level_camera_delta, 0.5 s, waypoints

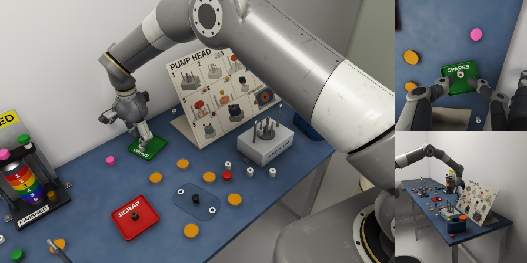R -239 636 680, -3 100 3, -67 -4 74, 28, tips 0 -26 176, 30 125 157, 0 25 178, -30 125 157. Base. Camera 703, -5 68 74, 100 7 0

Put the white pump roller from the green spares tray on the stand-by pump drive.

R500516500500483500501t500500500i500500500m500500500r500500500 B500500500
